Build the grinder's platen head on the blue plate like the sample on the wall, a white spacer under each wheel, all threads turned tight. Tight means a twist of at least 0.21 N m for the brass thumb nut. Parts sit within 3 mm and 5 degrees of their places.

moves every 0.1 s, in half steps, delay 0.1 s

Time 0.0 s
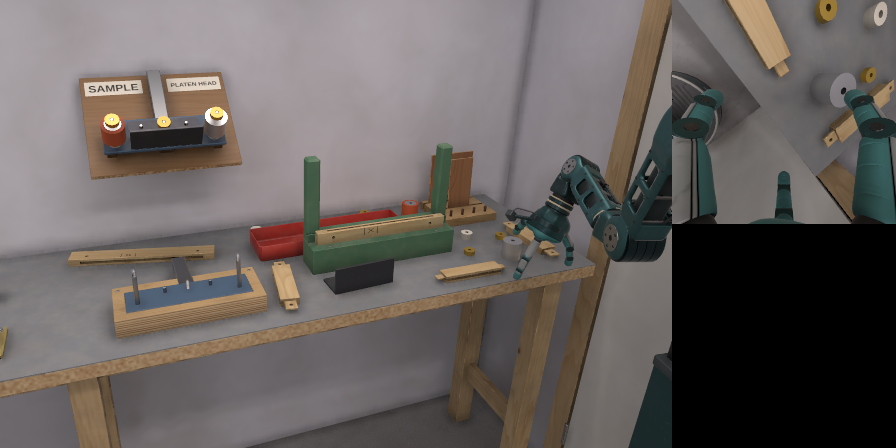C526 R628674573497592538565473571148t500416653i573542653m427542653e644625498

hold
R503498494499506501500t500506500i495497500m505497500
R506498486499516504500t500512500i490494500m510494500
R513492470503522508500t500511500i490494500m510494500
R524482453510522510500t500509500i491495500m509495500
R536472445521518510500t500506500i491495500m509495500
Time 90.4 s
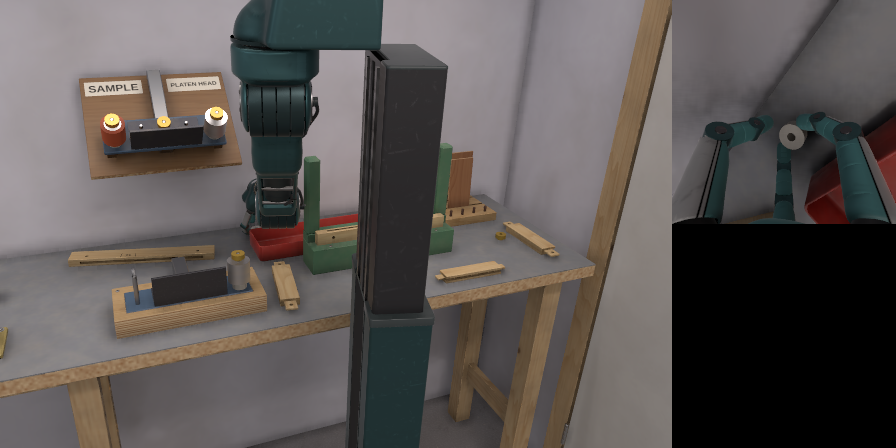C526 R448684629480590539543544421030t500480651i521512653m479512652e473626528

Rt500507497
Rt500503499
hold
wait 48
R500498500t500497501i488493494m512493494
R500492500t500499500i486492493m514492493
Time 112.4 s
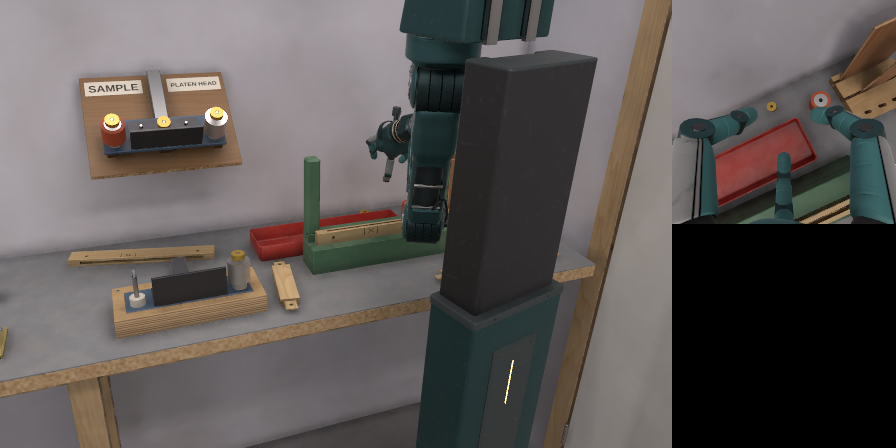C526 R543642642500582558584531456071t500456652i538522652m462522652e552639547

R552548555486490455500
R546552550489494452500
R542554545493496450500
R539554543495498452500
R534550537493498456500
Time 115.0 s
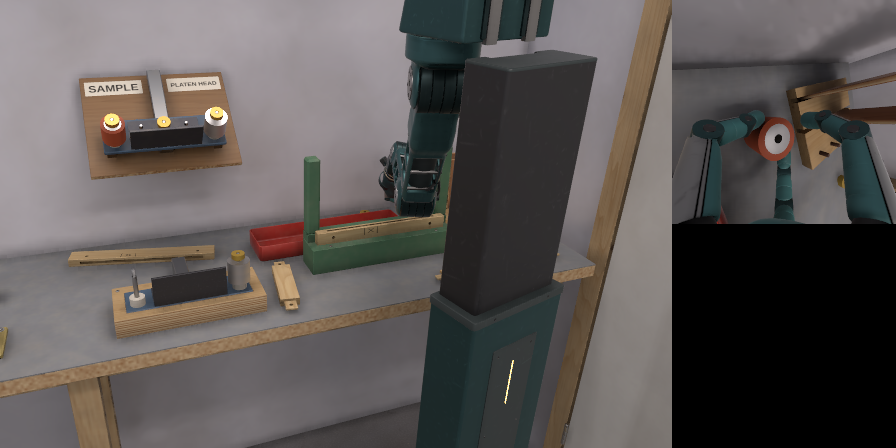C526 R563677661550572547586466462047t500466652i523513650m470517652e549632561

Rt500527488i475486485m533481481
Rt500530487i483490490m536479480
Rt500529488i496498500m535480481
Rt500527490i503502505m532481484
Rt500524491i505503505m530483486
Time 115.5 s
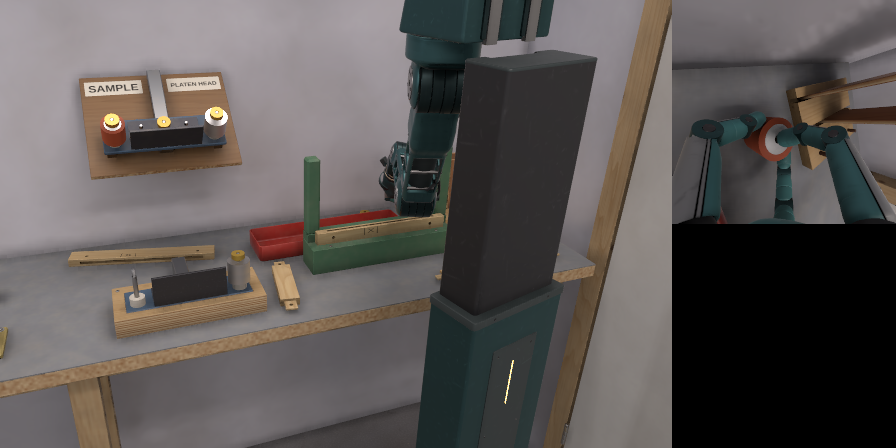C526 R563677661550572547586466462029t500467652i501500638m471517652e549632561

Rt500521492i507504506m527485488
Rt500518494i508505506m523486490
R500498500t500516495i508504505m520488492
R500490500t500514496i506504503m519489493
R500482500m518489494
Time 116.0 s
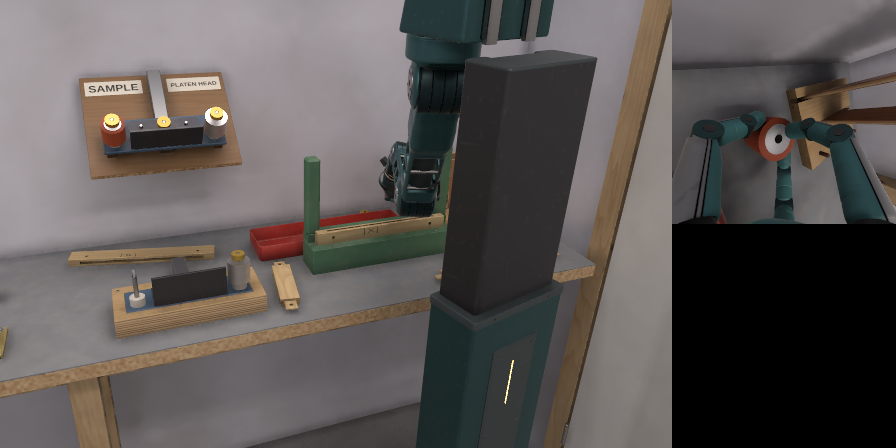C526 R563676661550572547586466462037t500466652i511506646m470517652e549632561

R500474500
R500470500m518489493
R500466500t500515495m519489493
R499470499
R500478500
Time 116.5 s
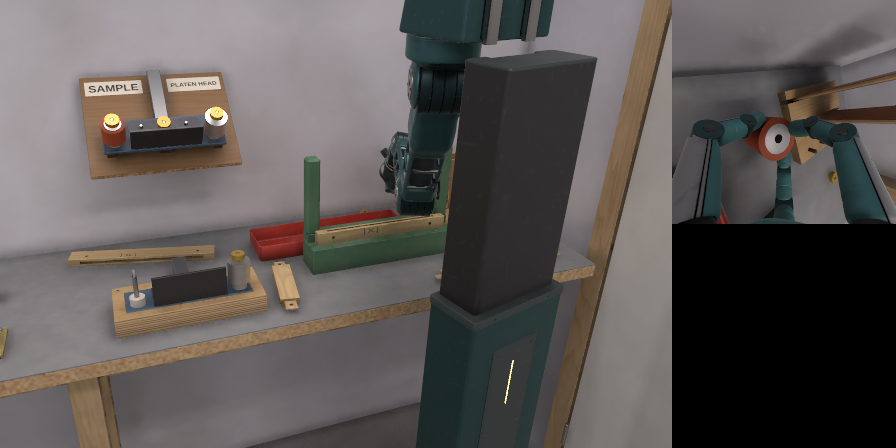C526 R563669661550572547586466462039t500466652i513507647m470517653e549632562

R500484500
Ri499499499m520489492
hold
hold
R484484490501496504500
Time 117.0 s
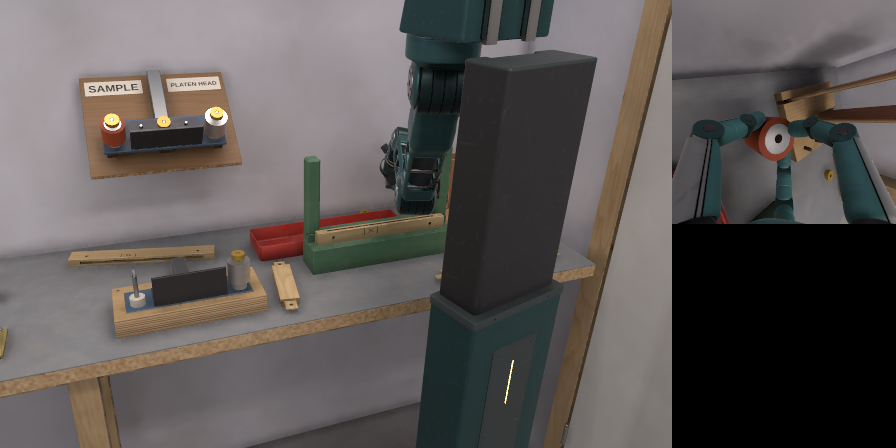C526 R563667661550572547586466462038t500466652i512507646m470517652e549632562

R468466479503490511500
R449454466503482517500
R438446457503478523500
R427440452504474527500
R420436447507472527500
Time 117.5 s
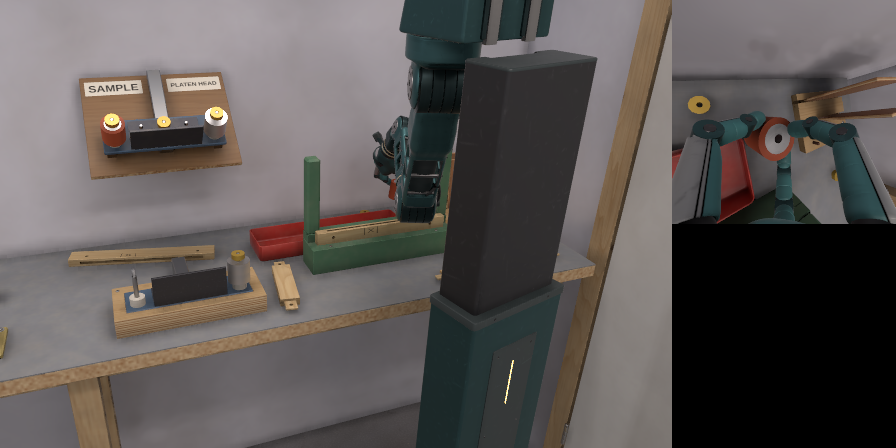C526 R548654652528577557596483476038t500466652i512507646m470517652e549635556

R415434446506472525500
R415434446507472524500
R414434447508470523500
R410434446508470523500
R410432446508472520500
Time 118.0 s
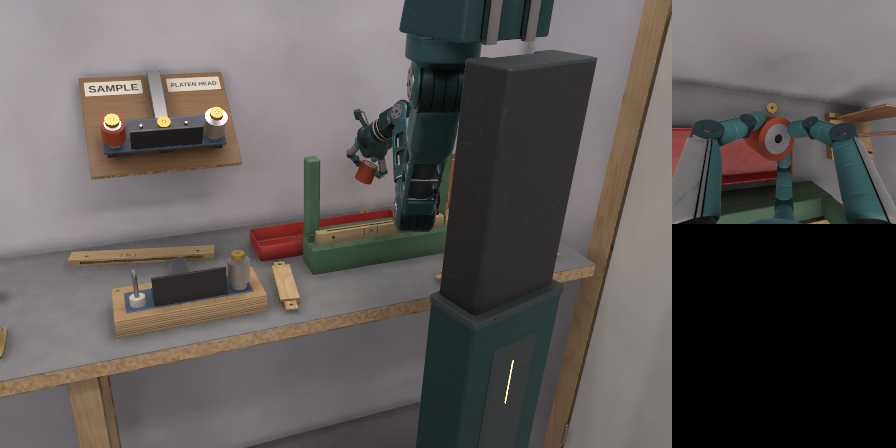C526 R524636638494575566600505503038t500466652i512507646m470517652e547637551

R410432446508472517500
R407432446507472513500
R407432449504474510500
R407434446503474506500
R407436443501472504500
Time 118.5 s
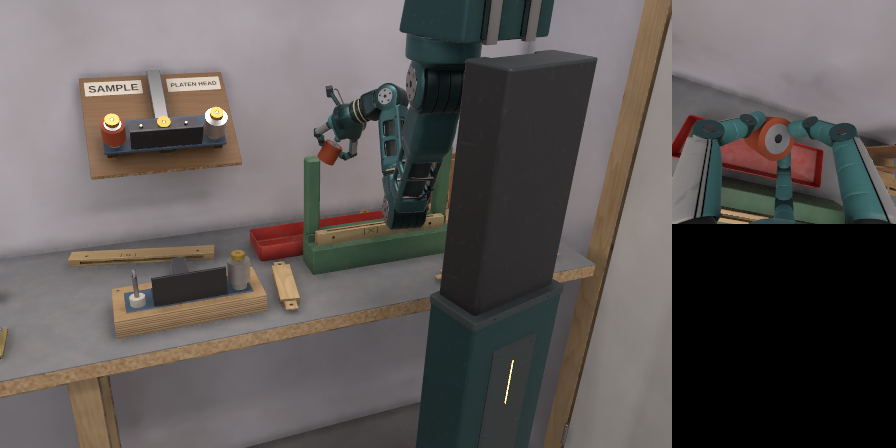C526 R498618623470569566595514528038t500466652i512507646m470517652e540635555

R408440439499470501500
R410446432499470499500
R414458422497468497500
R420472413494466497500
R428488405496464499500
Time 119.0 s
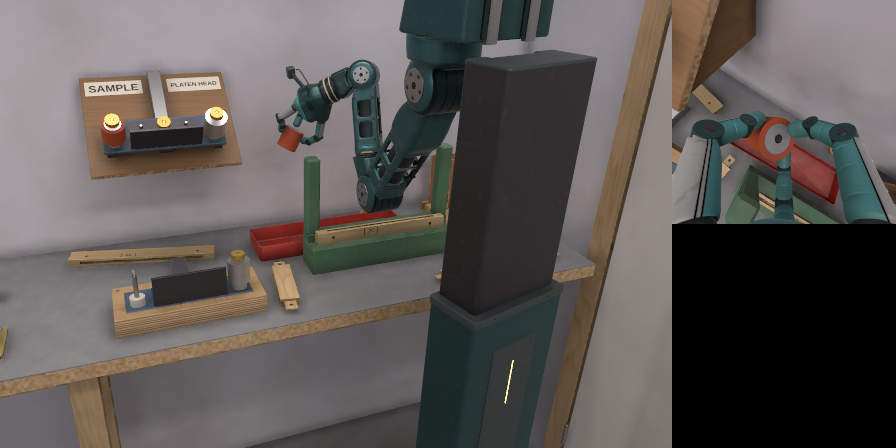C526 R473606603454571553583514554038t500466652i512507646m470517652e526628561

R435502398497462503500
R442516394499464504500
R445524394503464503500
R444530395506464503500
R441534398507464501500
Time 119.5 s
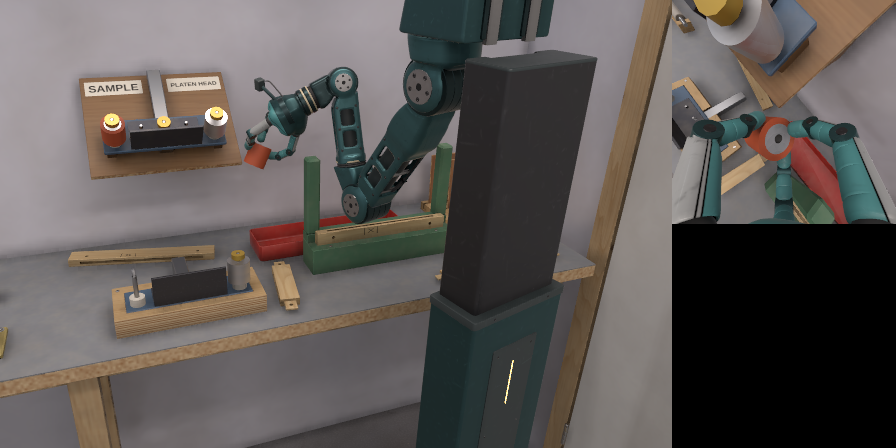C526 R456610574438570535560514579038t500466652i512507646m470517652e520633548

R438538404510464501500
R434538408513464499500
R431538411516464496500
R424536415518466496500
R420536419520466494500
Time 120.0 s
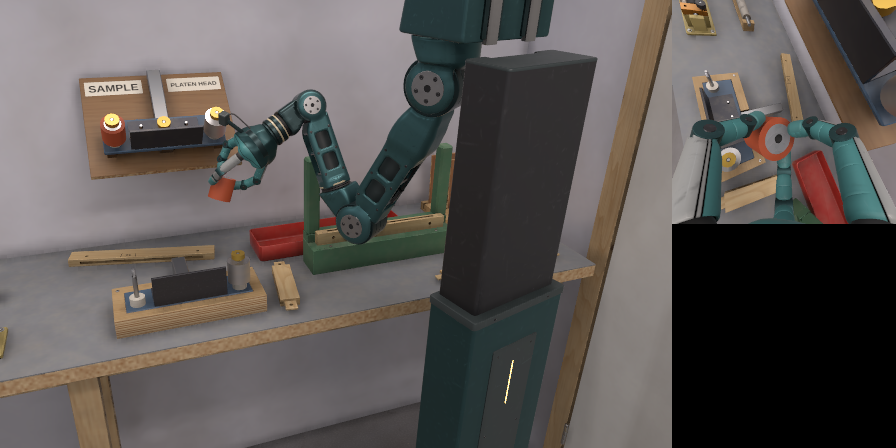C526 R437621548430568523531501595038t500466652i512507646m470517652e516636534

R417534422520466494500
R414532428521466493500
R411532430523468492500
R413530435523468492500
R414528439521468490500
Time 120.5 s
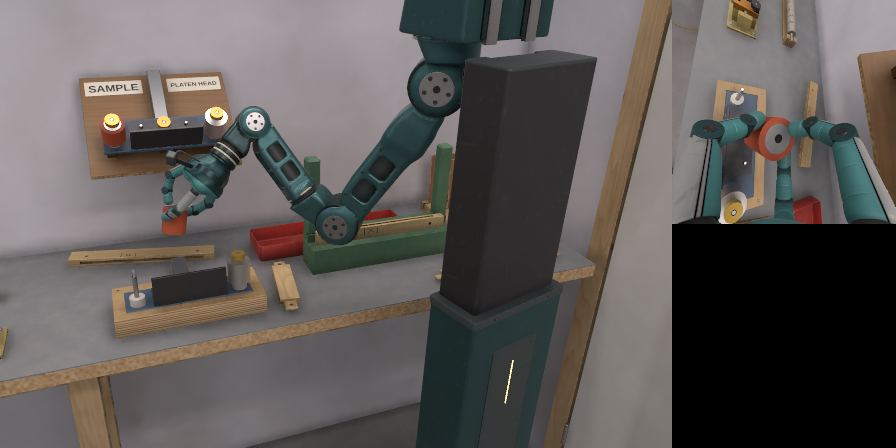C526 R413630528429569515500479598038t500466652i512507646m470517652e503630526

R422526447520472492500
R435522457517478494500
R453518470513484496500
R469514483507488496500
R484510493
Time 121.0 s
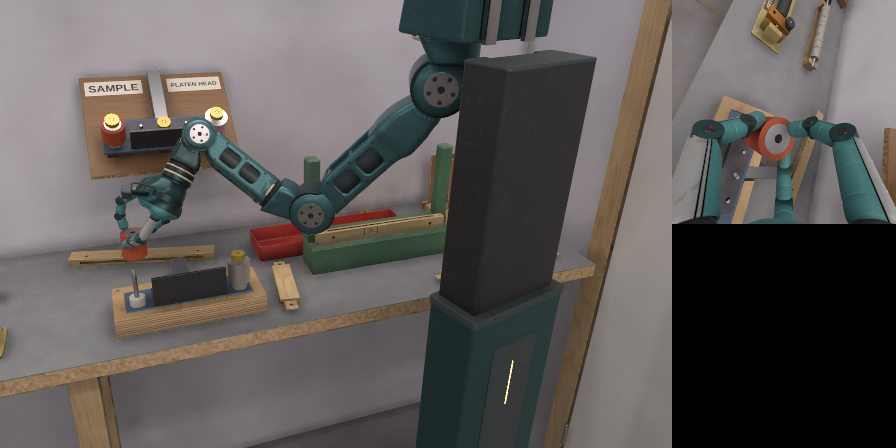C526 R397637517431572511479466592038t500466652i512507646m470517652e491622522

R496506501
R500502503
R501500501
hold
hold
R503506497
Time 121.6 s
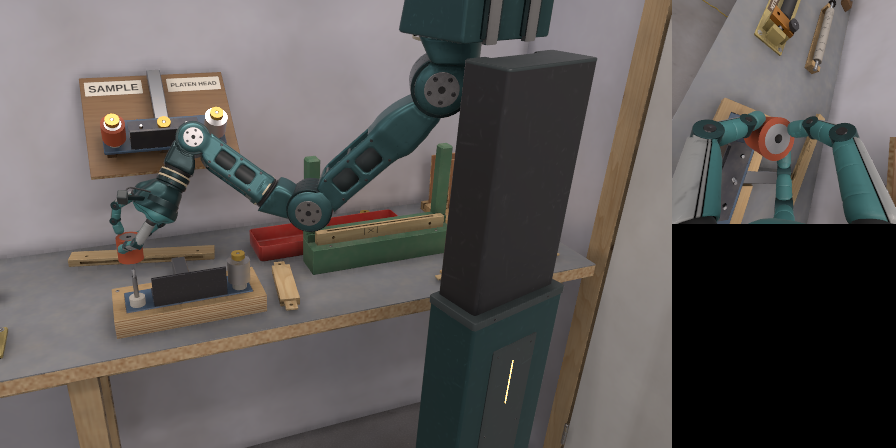C526 R397638516431572511479466592038t500466652i512507646m470517652e491622522

R504516496
R503520497
R501520499
R501518499
R501516499
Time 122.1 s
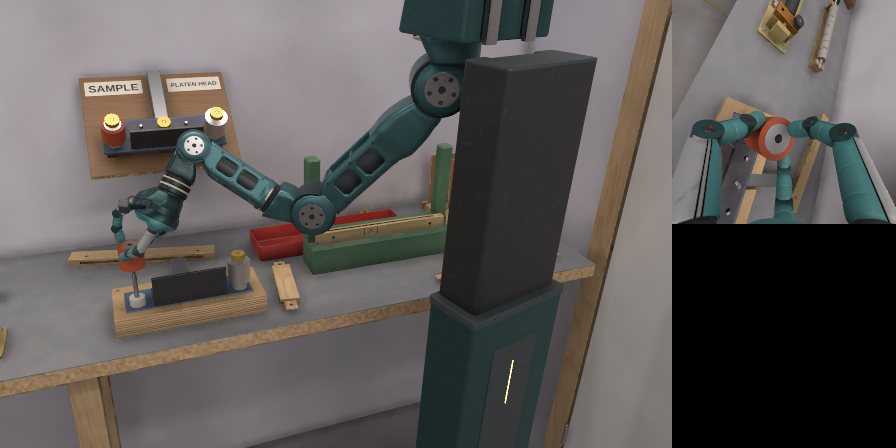C526 R397643516431572511479466592038t500466652i512507646m470517652e493624521

R503514500
R501512501
R500510500
R500508500t500516495m521489492
hold
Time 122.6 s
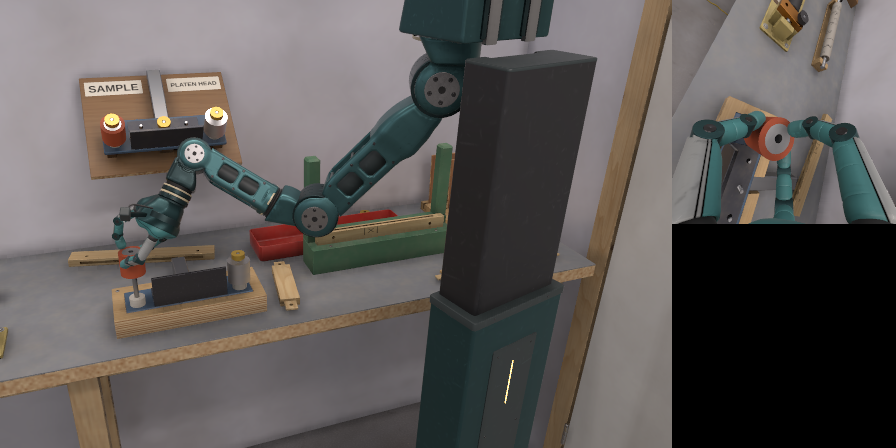C526 R397647516431572511479466592038t500466652i512507646m470517652e494625521

hold
hold
R503512500
R501526499
R500534500
R500534500
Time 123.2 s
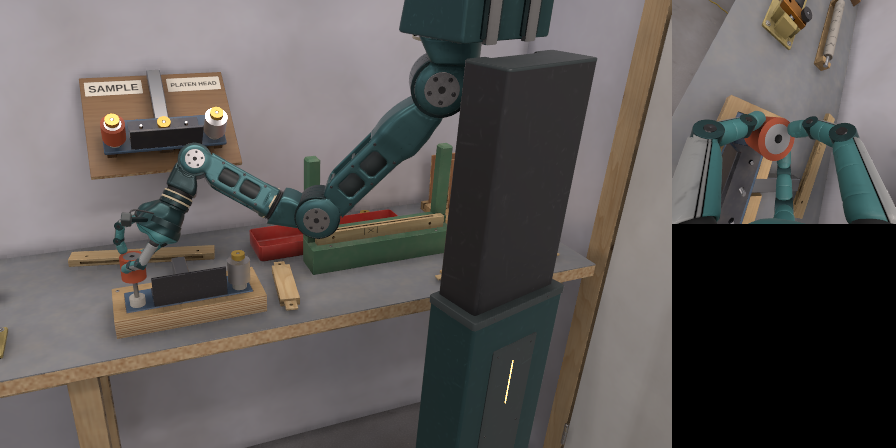C526 R397651516431572511479466592038t500466652i512507646m470517652e495626521

R501540499
R501540499
R501528499
R500516500t500511497m515492495
R500508500t500504499m505497499
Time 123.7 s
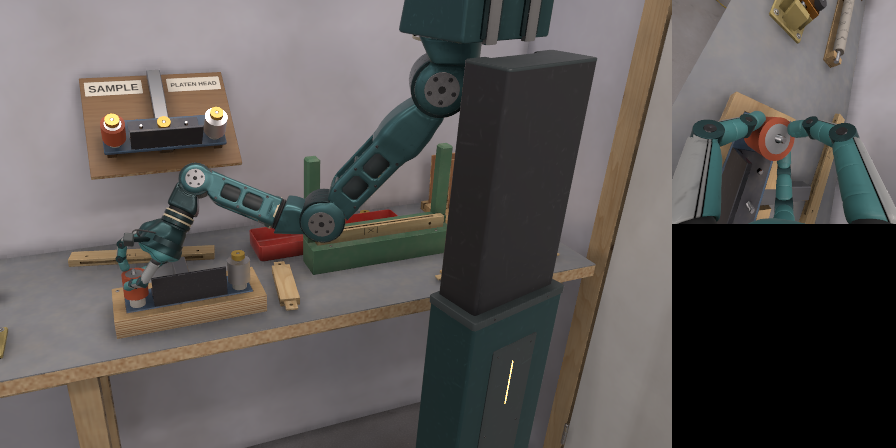C526 R397660516431572511479466592038t500466652i512507646m470517652e497627521

R500504500t500499500m499500500
Rt500499500i501501500
Rt500499500i502501501m499501500
Rt500498500i503502501m498501500
Rt500495500i508505502m495503500
Rt500489499i520511504m490506499
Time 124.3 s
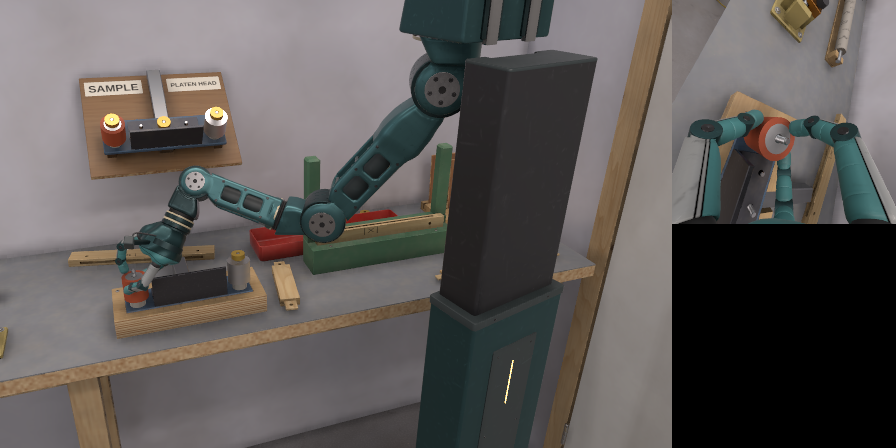C526 R397661516431572511479466592046t500462653i516509647m467519653e497627521

Rt500492500i520512505m493504500
Rt500497500i516509504m498501500
Ri509505502
R500492500
R503470500
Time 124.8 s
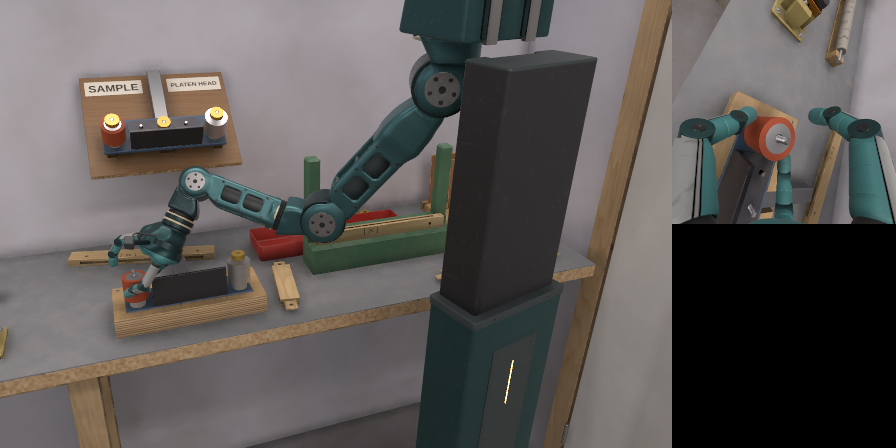C526 R397661516431572511479466592071t500455653i537521652m461522653e497627521

R513450501496504501500t500504500i496498500m503498500
R537442506490510501500t500510500i491495500m508495500
R559440514484516501500t500506500i496498500m505497500
R573436523480520503500t500510498i488493497m513493497
R579432529477524506500t500503500i498499500m502499500
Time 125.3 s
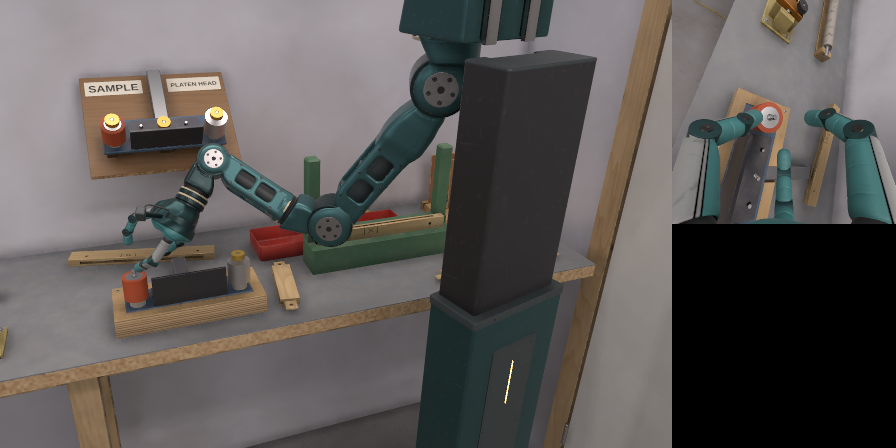C526 R409645518431572510489476597054t500464652i530517652m469518652e504631523

R582432537476526504500t500502500m502499500
R580434544477528503500t500511497i488493496m513492496
R578436555477530503500t500502500i500500501m502499500
R576438565477530503500t500508498i490494497m510494497
R572442575480530503500t500496502i506503502m494503502
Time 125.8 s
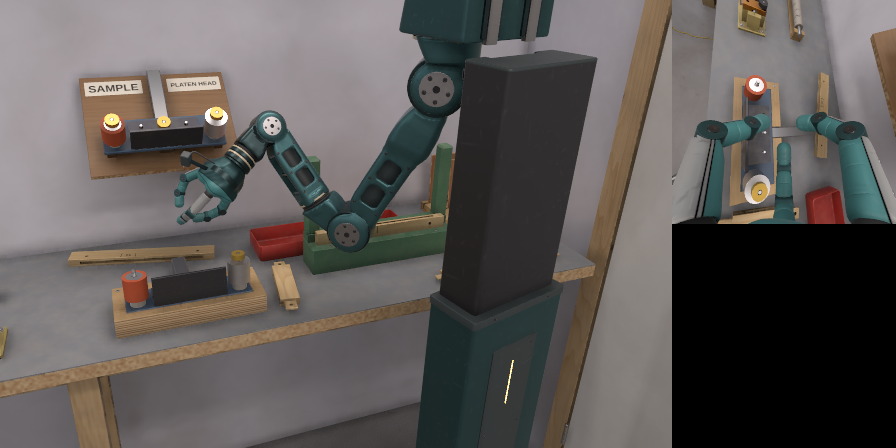C526 R430627532431571513516498599037t500472651i523513651m477513651e513636529

R569444584482532504500
R565448588483532506500
R563452592484532504500
R562454596487532504500t500499500
R559456596490532504500
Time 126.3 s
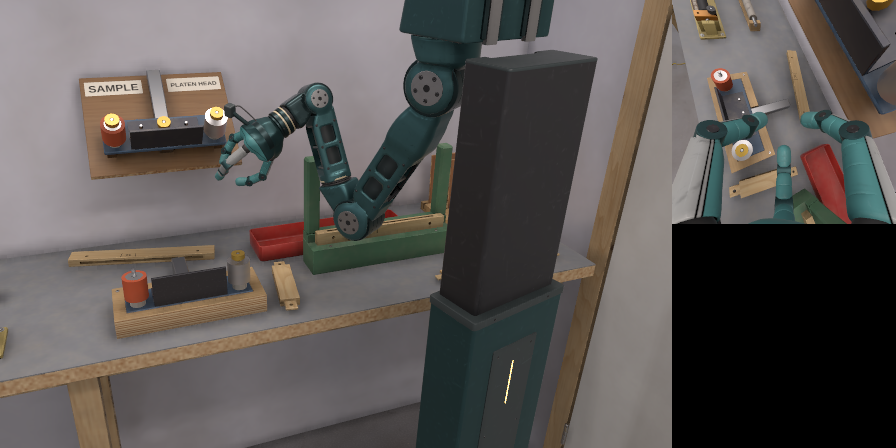C526 R449613556433571521543514589046t500469653i527516652m473516652e517634542

R559462599492532503500
R559466602494532503500
R559470602497532503500
R560474601501534501500
R563484601504532501500
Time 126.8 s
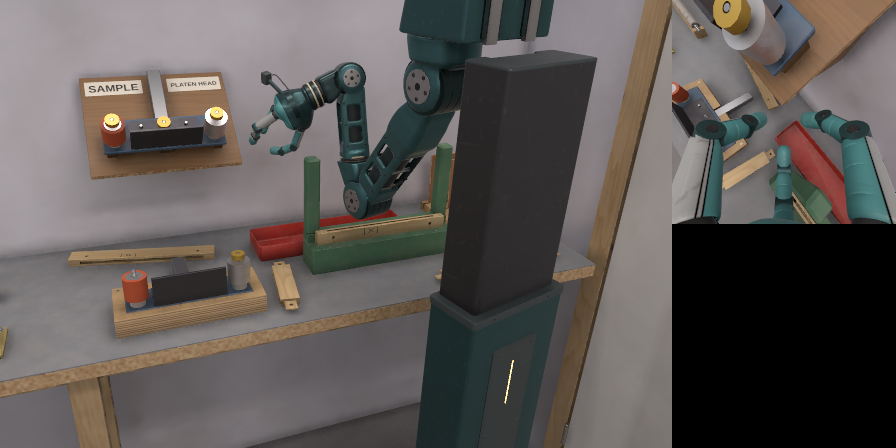C526 R465604584440570538567519572047t500468652i527516652m473516652e523630558

R563494601508530500500
R566508601511528497500
R568522596514524494500
R566540592513518490500
R565552585513512487500
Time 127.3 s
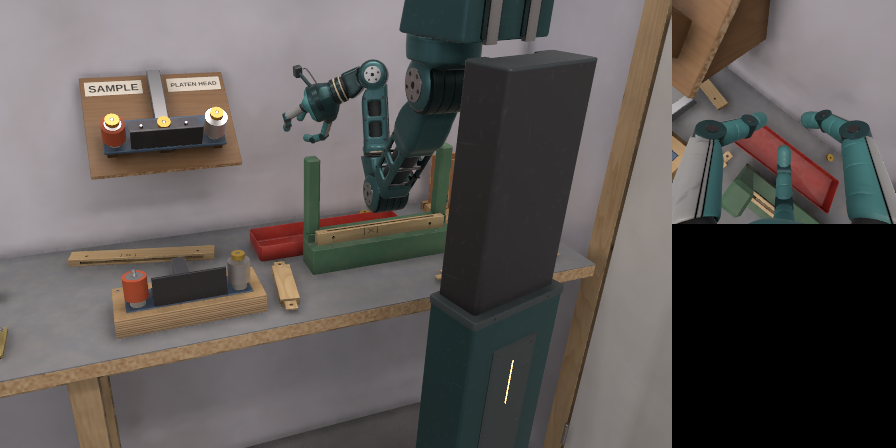C526 R484608611453567557582511556047t500468652i527516652m473516652e534630562

R563562581511508486500
R559570577507504484500
R556576571506500483500
R555580567504498482500
R553582565503496483500
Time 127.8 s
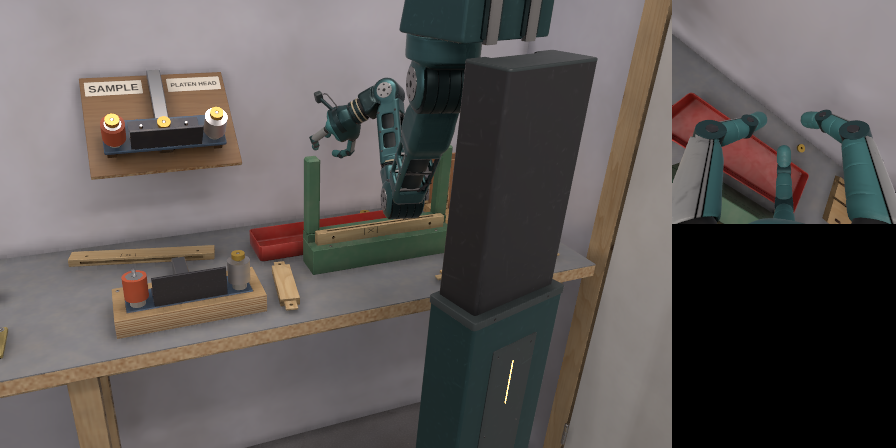C526 R501627632464570562584495554047t500468652i527516652m473516652e543633559

R553584562501494482500
R552586561500492480500
R551588560500492480500
R548588557499492482500
R546586555499490482500
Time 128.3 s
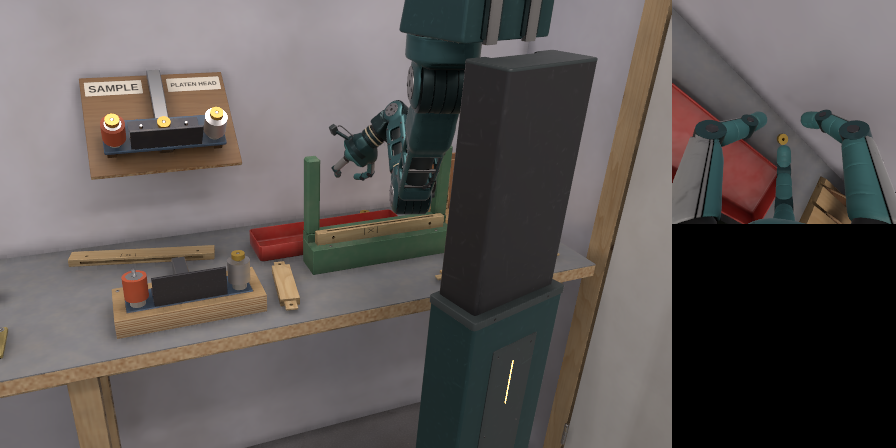C526 R515652649472575560578481560047t500468652i527516652m473516652e547630564

R545584551497490480500
R541580547497490483500
R535568538496490487500
R527556530497492489500
R517540520497496492500
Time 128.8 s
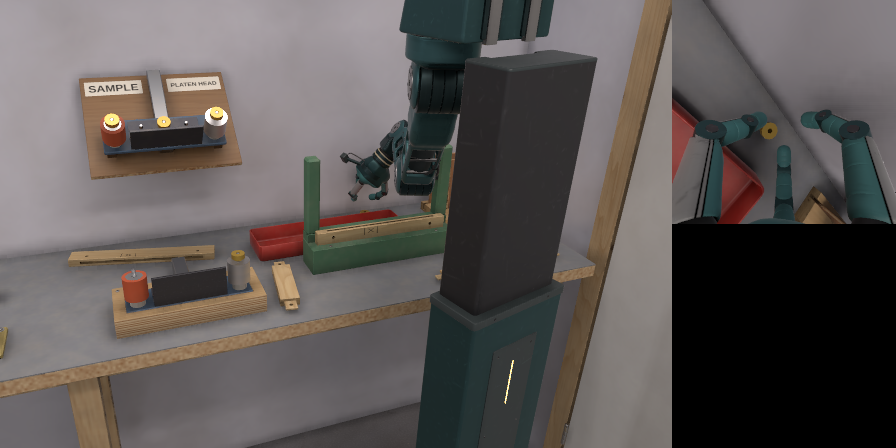C526 R526672660477580555568472568047t500468652i527516652m473516652e550622574

R511528511499498496500
R506516506500500497500
R503510500
R500504500
R499502499
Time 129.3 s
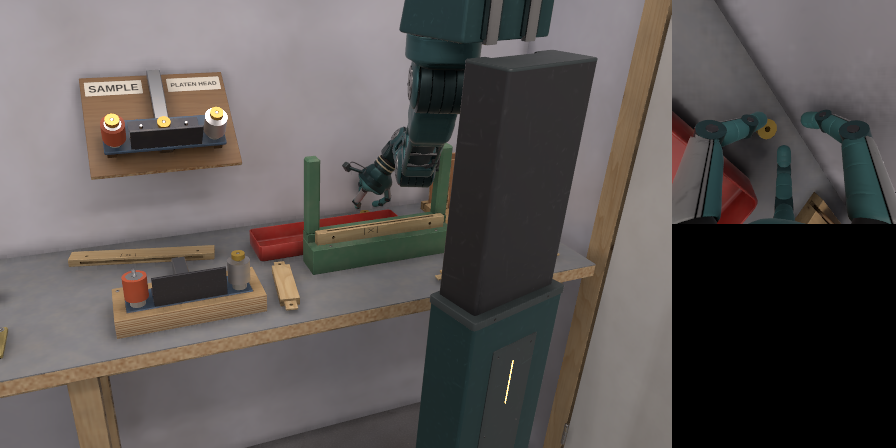C526 R528677662479581555567471569047t500468652i527516652m473516652e550620577

hold
hold
R499510499500498500500
R497520500
R497524500
R497524500
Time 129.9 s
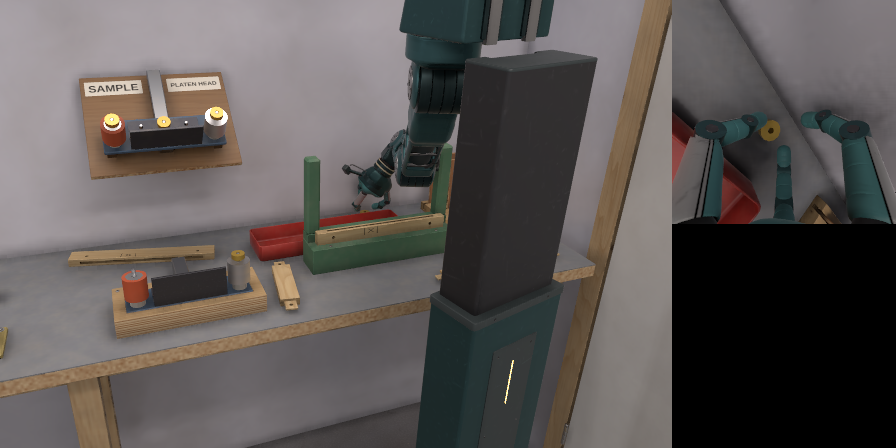C526 R527680662479581554566471569047t500468652i527516652m473516652e550620577

R500520500
R500514500t500503500i498499500m502499500
R500510500t500508500i493496500m507496500
R500506500t500511500i490494500m510494500
Rt500502499i498499499m502499499
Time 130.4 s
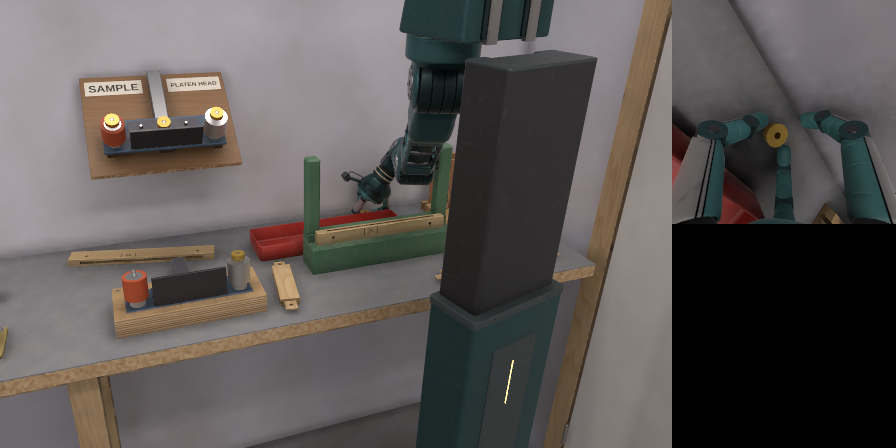C526 R527684662479581554566471569037t500474653i524514652m476514652e550619578

Rt500505498i494497497m506496497
Rt500509496i490494495m511494494
Rt500511495i488493494m513492494
Rt500510496i491495496
Rt500511496i495497498m513492495
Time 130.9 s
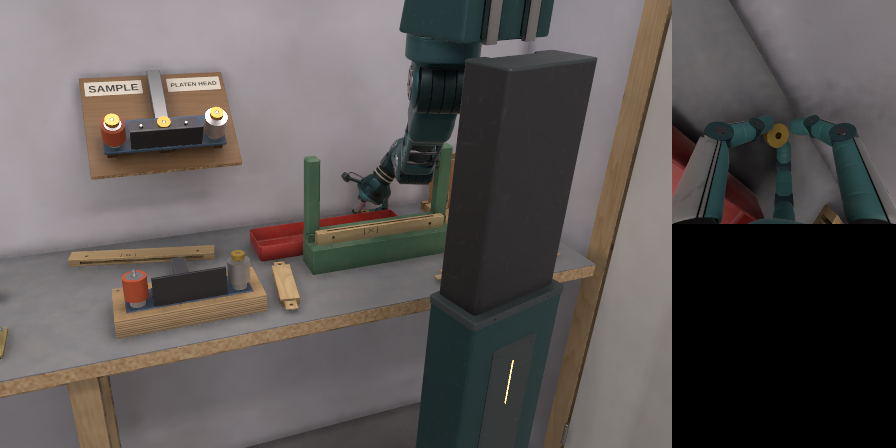C526 R527684662479581554566471569022t500478651i511506647m480512651e550619578

Ri498499500
Rt500510496
hold
hold
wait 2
R500492500
